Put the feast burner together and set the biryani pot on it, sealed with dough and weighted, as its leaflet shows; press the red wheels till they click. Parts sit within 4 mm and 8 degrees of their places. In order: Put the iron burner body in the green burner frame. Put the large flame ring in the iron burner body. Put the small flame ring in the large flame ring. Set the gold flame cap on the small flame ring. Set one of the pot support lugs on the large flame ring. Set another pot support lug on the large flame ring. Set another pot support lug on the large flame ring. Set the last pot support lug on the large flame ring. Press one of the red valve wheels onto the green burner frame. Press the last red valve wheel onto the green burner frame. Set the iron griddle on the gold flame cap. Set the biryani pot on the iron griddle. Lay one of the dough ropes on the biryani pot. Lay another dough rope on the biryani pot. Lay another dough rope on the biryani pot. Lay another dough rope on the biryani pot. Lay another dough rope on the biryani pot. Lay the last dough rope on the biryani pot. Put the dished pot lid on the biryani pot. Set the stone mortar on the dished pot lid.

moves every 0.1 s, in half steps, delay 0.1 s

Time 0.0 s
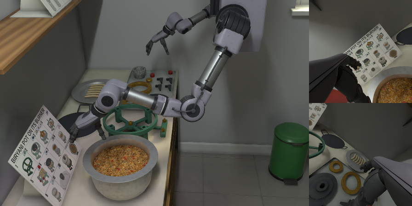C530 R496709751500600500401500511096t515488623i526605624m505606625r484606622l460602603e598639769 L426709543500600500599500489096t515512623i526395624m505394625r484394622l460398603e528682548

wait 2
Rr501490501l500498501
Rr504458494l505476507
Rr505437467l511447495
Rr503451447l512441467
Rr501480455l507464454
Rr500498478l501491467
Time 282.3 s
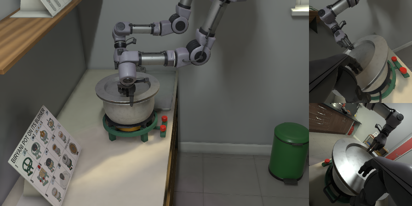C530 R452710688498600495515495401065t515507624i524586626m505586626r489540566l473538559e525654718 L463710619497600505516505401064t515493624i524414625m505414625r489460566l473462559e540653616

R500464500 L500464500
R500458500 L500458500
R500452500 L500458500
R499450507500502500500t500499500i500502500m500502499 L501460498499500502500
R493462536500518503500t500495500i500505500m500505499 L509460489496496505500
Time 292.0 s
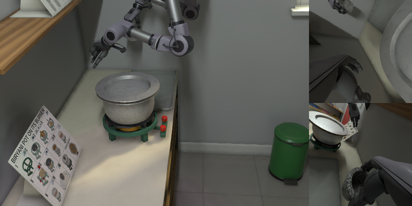C530 R457688789500600500427500432083t514498625i525597626m505596625r488543556l472540551e547656782 L418685662441577476519484403064t515493624i524414625m505414625r489460566l473462559e525650630

Ri499481502 B478546565
Ri499482502 B477549569
Ri499482502 B475552573
Ri499482502 B473554577
Ri499482502 B473555577
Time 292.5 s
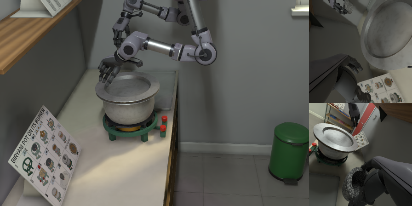C530 R446688742500600500446500416083t514498625i525597626m505596625r488543556l472540551e535656757 L439685609449577462542484411064t515493624i524414625m505414625r489460566l473462559e551650604

Ri500482502 B474553575
Ri500482502 B475552573
Ri500482502 B476549569
Ri500482502 B478545564
Ri500482502 B481539556
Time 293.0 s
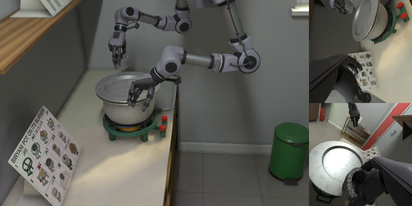C530 R449688684500600500472500404083t514498625i525597626m505596625r488543556l472540551e529656725 L480685555462577449566484426064t515493624i524414625m505414625r489460566l473462559e589650583

Ri500482502 B485534548
Ri500482502 B488527538
Ri500482502 B492519527
Ri500482502 B495511515
Ri500482502
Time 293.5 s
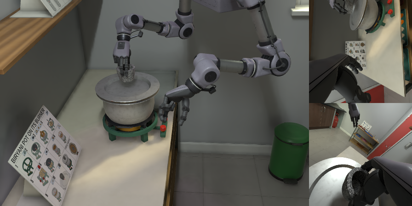C530 R458688653500600500489500401083t514498625i525597626m505596625r488543556l472540551e530656706 L510685531471577443577484438064t515493624i524414625m505414625r489460566l473462559e613650576

Ri500482502
Ri500482502
Ri500482502
Ri500482502
Ri500482502
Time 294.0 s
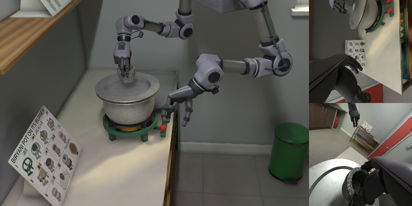C530 R458688652500600500489500401083t514498625i525597626m505596625r488543556l472540551e531656706 L512685530471577443578484439064t515493624i524414625m505414625r489460566l473462559e614650576

Ri500482502
Ri500482502
Ri500482502
Ri500482503m499472497
Ri500482503m499472497
Ri500481502m499472496
Rt503543497i500479502m499472496
Ri500480502m499472496
Rt503544497i500483502m499472496
